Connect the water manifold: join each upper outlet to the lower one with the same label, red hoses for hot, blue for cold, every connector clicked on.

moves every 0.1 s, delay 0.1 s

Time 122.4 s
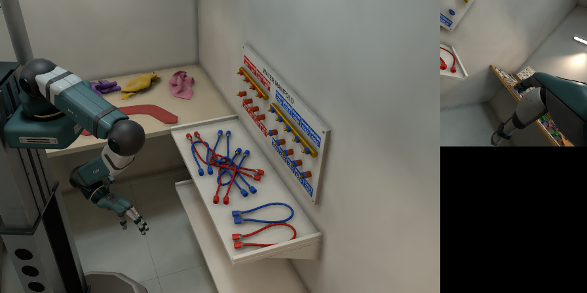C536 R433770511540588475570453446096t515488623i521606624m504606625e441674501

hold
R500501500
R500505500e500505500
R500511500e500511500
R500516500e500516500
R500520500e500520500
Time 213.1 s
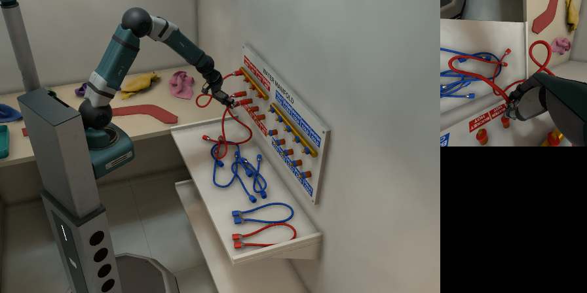C536 R515752668574565482466559573014t512532626i522559627m504563629e434640618

R520516506500508506500
R518505507
R512500505500501500500
hold
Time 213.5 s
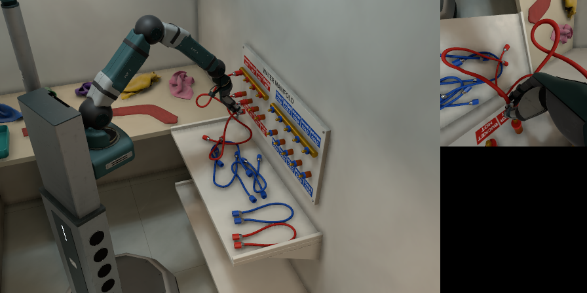C536 R522759670567570475469557576014t512532626i522559627m504563629e443648623

hold
hold
hold
hold
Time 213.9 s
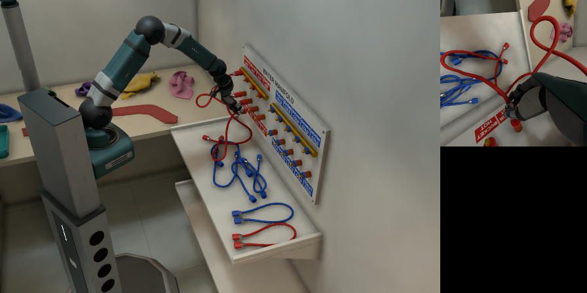C536 R523759671567570475470557576014t512532626i522559627m504563629e443649623

hold
hold
hold
R504500501503502498500
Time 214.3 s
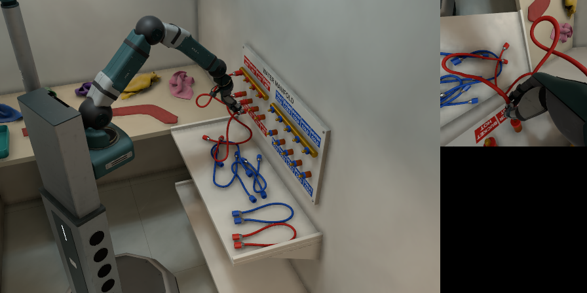C536 R523759671567570475470557576014t512532626i522559627m504563629e443649623

R507500502505504496500
R509500503504504497500
R509500503501501499500
R510499503499499500500
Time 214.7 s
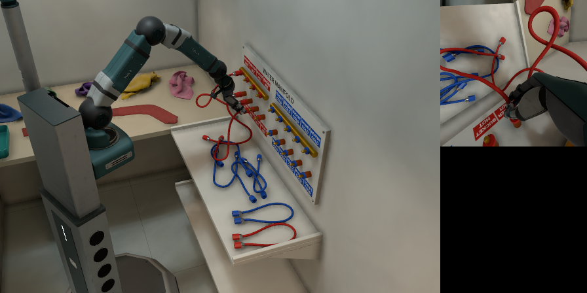C536 R526759672569568475475554580014t512532626i522559627m504563629e444649623

R510499502497497501500
R511498502493492502500
R513498502491489503500
R514498502492489503500
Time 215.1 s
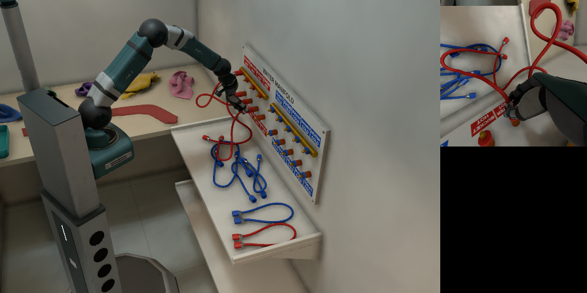C536 R528759672569569476467559574014t514532626i522560627m504563629e446652624

R515497502494491502500t502508496
R514498502497495500500t502511494
R513498502499498499500t499511493
Rt496517491
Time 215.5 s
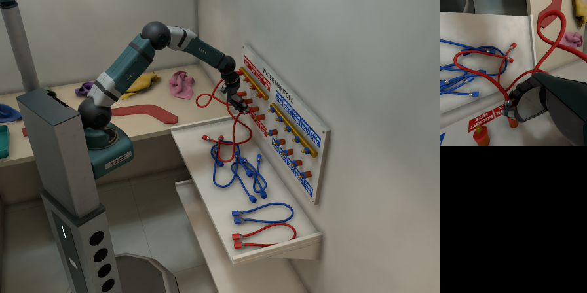C536 R529759673569569477458563565015t519532625i523562628m504561628e448655626

R512497500t492521492
Rt491525492
hold
R509498500
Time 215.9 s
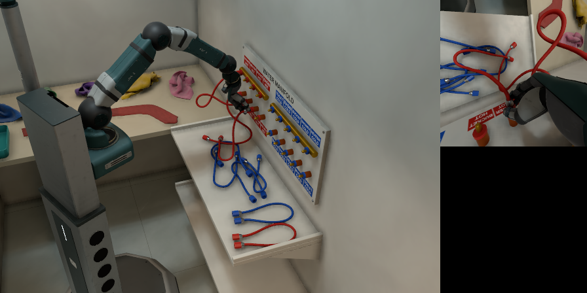C536 R530758673569569477457564564014t516533624i523562628m504563628e449655626

Rt500522493
hold
Rt500522492
R508499500502502498500
R503500500505507497500t498522492
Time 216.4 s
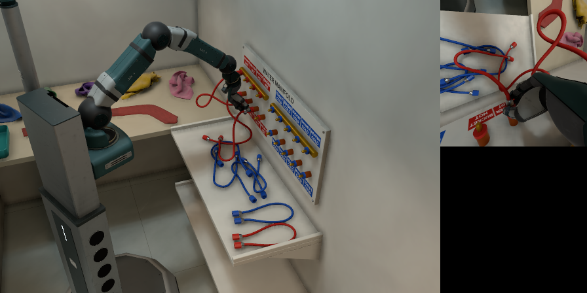C536 R530758673569569477458564564014t517534625i523562628m504563629e448655626

R500501499508510496500
R498501499509510496500
R497500499507508497500
R498500499
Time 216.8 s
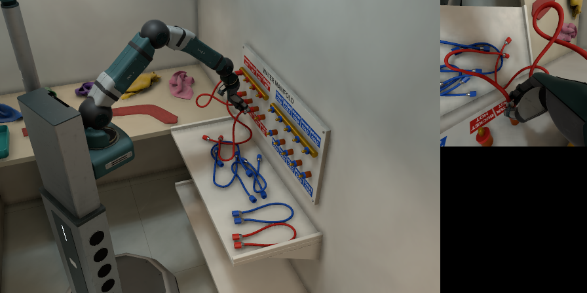C536 R530759672569568476468559574014t513533625i522561627m504564629e447653624

hold
hold
R497499499
R496499498
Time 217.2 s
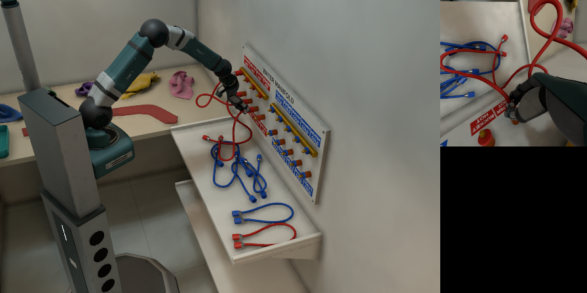C536 R529759672569568476471557577014t512533625i522560627m504564629e446652624

Rt507523492
Rt508523492
Rt510523492
Rt510522492
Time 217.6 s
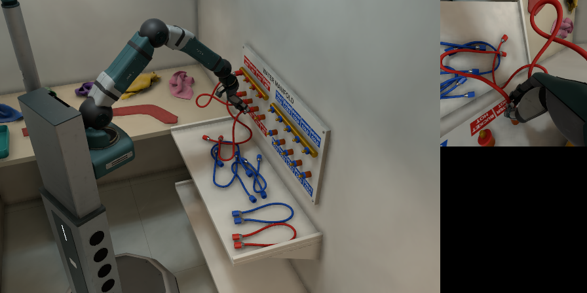C536 R529759672569568476471557577014t513532625i522560627m504563629e446652624

Rt508517495i499490497m501486495
R496500498t502506499i500496499m500495499
Rt499499500i500501500m500501500
Rt499497500i500503500m500503500
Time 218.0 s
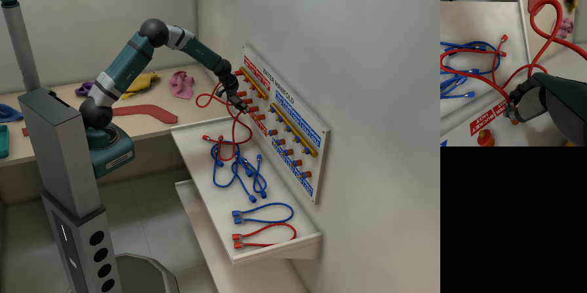C536 R529759673569568476471557577016t513531625i522560627m504564629e446652624

Rt500495499i500505499m500505499
Rt501487499i499514498m500512497
Rt502492499i499510498m500508496
Rt502496500i499506499m500503498
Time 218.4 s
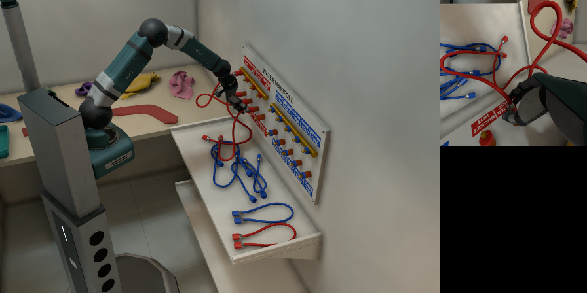C536 R528759672569568476471557577032t513523625i522569626m504572627e446651624

Rt501501500i499500500m500499499
Ri500499500
Rm500499499
Ri500499500
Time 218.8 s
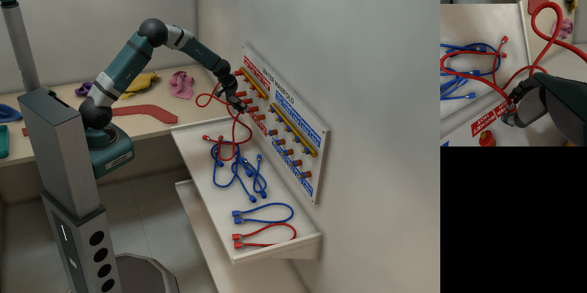C536 R528759672569568476471557577034t515522625i521571625m504571625e446651624

R499499500
R489494500501501500500
R478489499503504501500
R470494493509513502500
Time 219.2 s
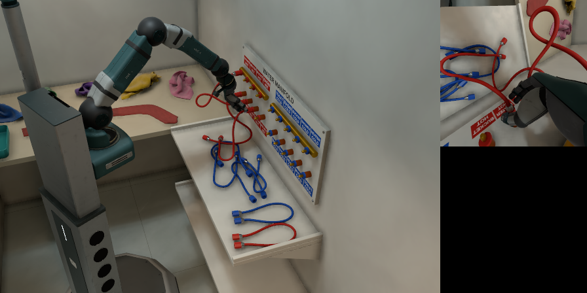C536 R525757672569569476472556578034t515522625i521571626m504570625e444650624

R469505486514523504500m500500501
R474514481517529505500
R480519480518531506500
R483522479519531506500
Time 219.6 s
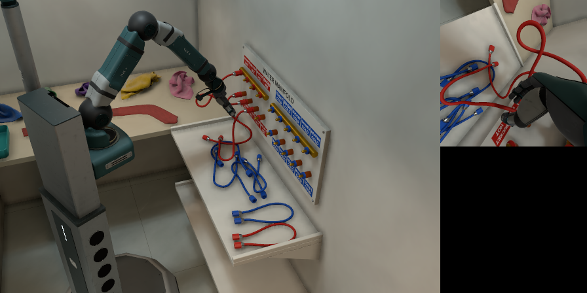C536 R513760666555578470498537593034t515522625i521571626m504571626e438644620

R484522478519531506500
R484522478520530506500
R483524480520530506500
R483531486521529507500
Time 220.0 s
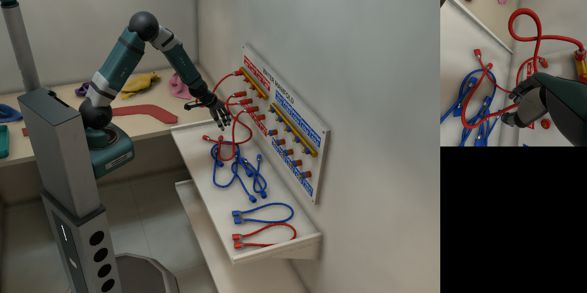C536 R505770657535590473539512591034t515522625i521571626m504571626e439643617

R484539493522528508500
R485548503523527508500
R487554513524526509500
R493549526525525511500
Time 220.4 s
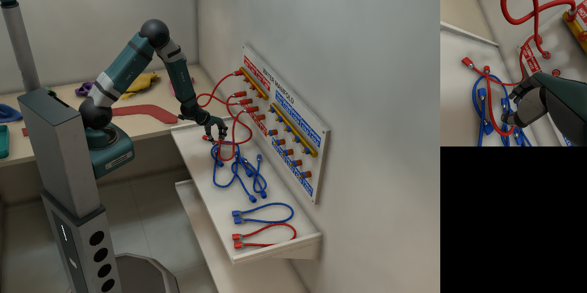C536 R498788656516598494572492569034t515522625i521571626m504571626e447651621

R500538537525524512500
R509522545524521512500
R515509549522518511500
R515501542517514509500
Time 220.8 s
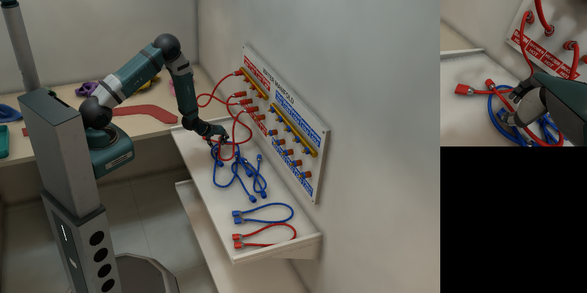C536 R499802673502597525592488538034t515522625i521571626m504571626e455668632

R511499530512510506500
R506498515507505503500
hold
R500499501
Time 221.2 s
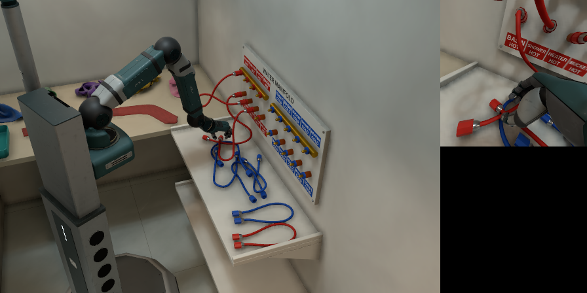C536 R502801685499592539597491525034t515522625i521571626m504571626e455673636

hold
R500502502499499500500i500501500m500501500
R501510511497496500500
R501518519496494500500
R501519518497495500500
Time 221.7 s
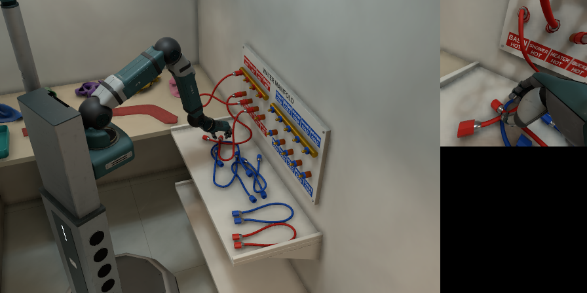C536 R502803686498593538596491527034t515522625i521571626m504571626e455675637

R500515510
R499508503t501500500
hold
hold
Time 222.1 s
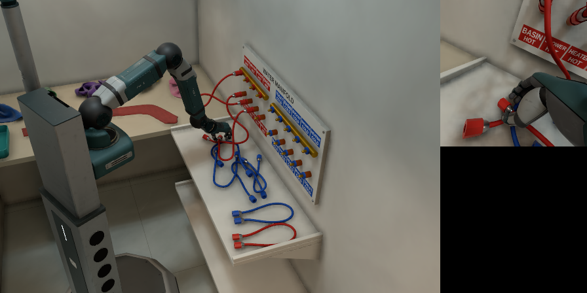C536 R503808691496594535595492532034t514523624i521572626m504572626e455680640

hold
hold
Rt501504500i500494500m500495500
Rt501514500i500489501m500486500
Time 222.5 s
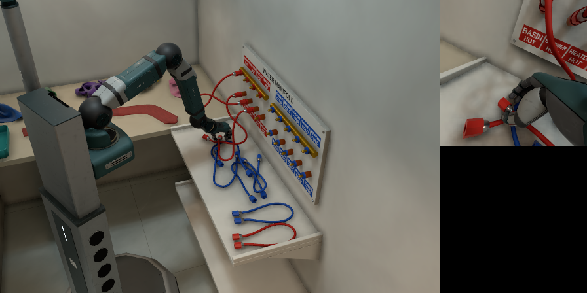C536 R502809691496594535595492532034t514523624i521572626m504572626e455680640

Ri500489500
Ri500490499
R502503500500500499500t500517497i500486497m500496499
Rt501524494i499484496
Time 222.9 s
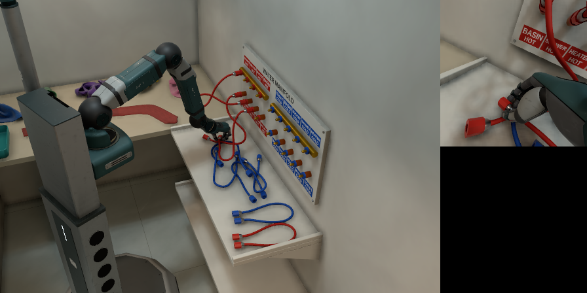C536 R502808692496594535595492532019t515528626i521564627m504558626e455680640

Rt501532491i499485496
Rt502536487
Rt503536486
Rm500495498
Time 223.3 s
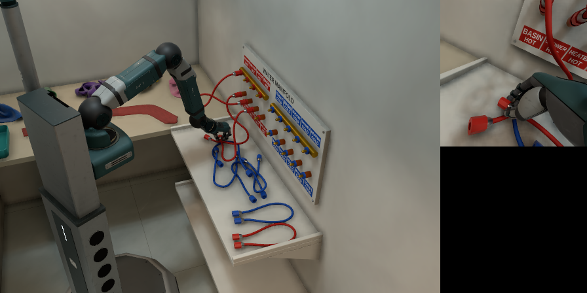C536 R502808692496594535594492532013t513535625i523565628m504561626e455680641

hold
hold
hold
hold
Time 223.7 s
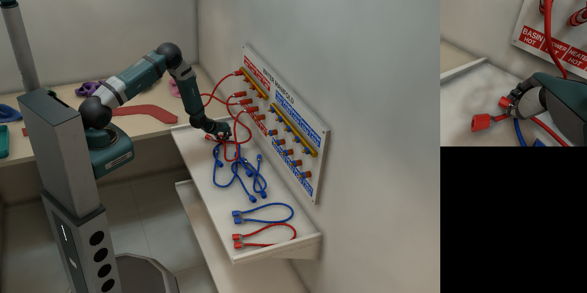C536 R502808692497593535594491532013t512537625i523567628m503562627e455681641

hold
hold
Rt503494499i498495497m501500498
Rt503483499i498504496m501510498
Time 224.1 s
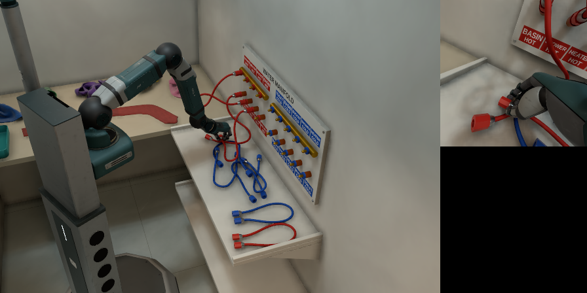C536 R502808692497593535594491532013t513537625i523567628m503562627e455681641

Rt504481498i498505495m501512497
Rt503482498i498506496m500510499
R499501501500500500500t502485499i499503500m500503500
R499501503t500490500i500501502m500499501
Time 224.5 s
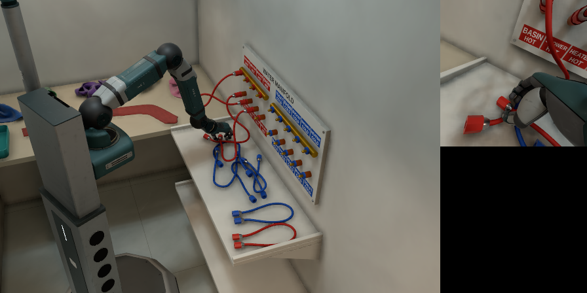C536 R503809692497594535594492532034t517523623i521571623m504572624e455681641

R499500503500499500500
Rt499498501
Rt499500501
R500501500t499502502
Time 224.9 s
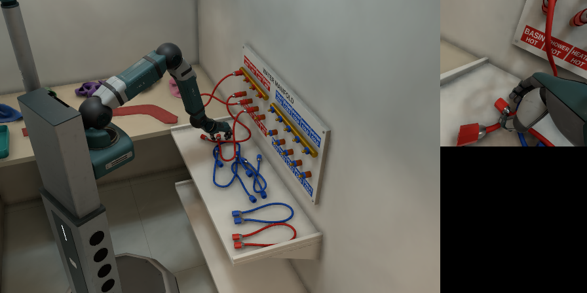C536 R502809693496594535594492533042t517515623i521572625m504572625e455681641

Rt498503502
Rt499501501i500495500m500496500
Rt499517500i501489501m500487501
Rt499520500i501489501m500487501
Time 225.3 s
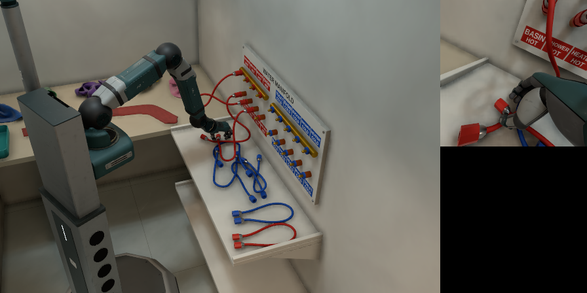C536 R502809693496594535594492533039t516517625i521571625m504571625e455681641

Ri500489500m500490500
hold
Rt498515497i499493498
Rt498521494i499491497
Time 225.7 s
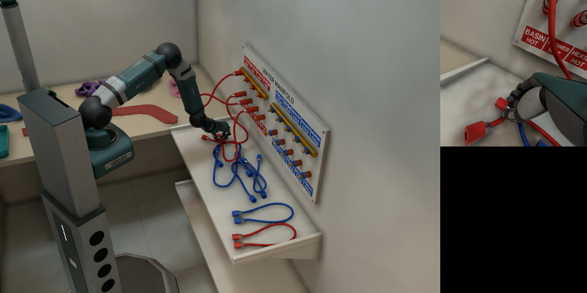C536 R502809693496594535594492533016t516528626i522561627m504558626e455681641

Rt498528491
Rt498530489
Rt499530488m500499499
Rt501528488m500495498
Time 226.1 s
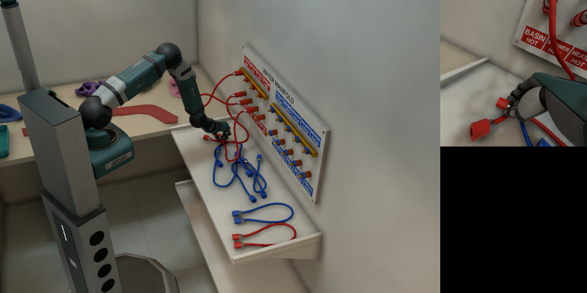C536 R502809693496594535594492533011t514535625i522563627m504560626e455681641

hold
hold
hold
hold
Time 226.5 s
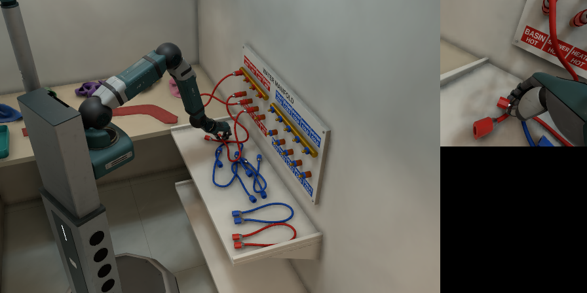C536 R502809693496594535594492533010t512539624i522565627m504562627e455681641

hold
Rt503490501i499499498m500502498
Rt504480500i499507497m500510497
Rt504478500i499507497m501512498
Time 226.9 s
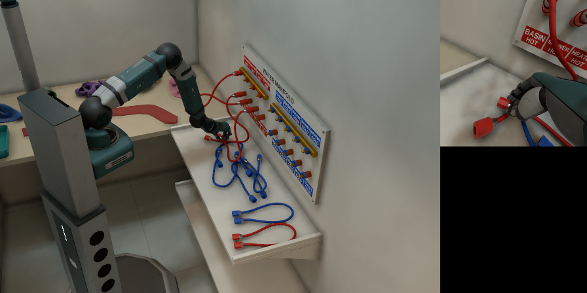C536 R502809693496594535594491533011t513538624i522566627m504563627e455681641

R500499497500501500500t503480500i500507498m500509500
R500485484500503500500t501485499i500502500m500502500
R501471473500504500500i500500501m500499500
R501475478500503500500t499502500m500498500
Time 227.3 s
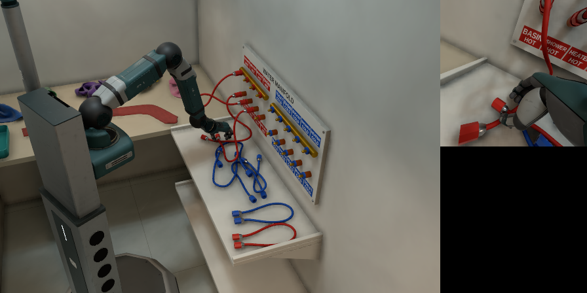C536 R502807690497594535595492531042t517516624i521573624m504573625e455679640

Rt498508502
Rt498509501
R501501501500500500500
hold
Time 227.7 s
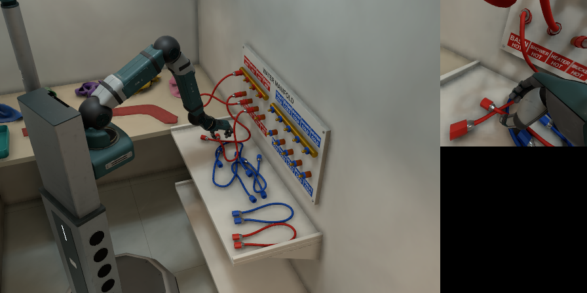C536 R503801685498594535596492528037t515519624i521572625m504571625e454672636

Rt500501500
R500500501t500502500i500498500m500499500
R497505512499497500500t500505499i500496499
R493511526498493500500t500501500i500498500
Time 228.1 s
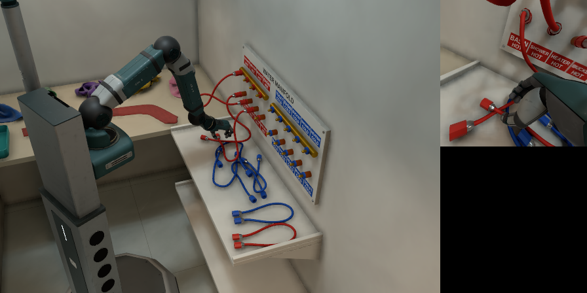C536 R503801685498594535595492529034t515523624i521571625m504571625e454673637

R492516528497493500500t501508499i500495500m500498500
R494516521498495500500t500499501i500501501m500500501
R497514512499497500500
R498511507
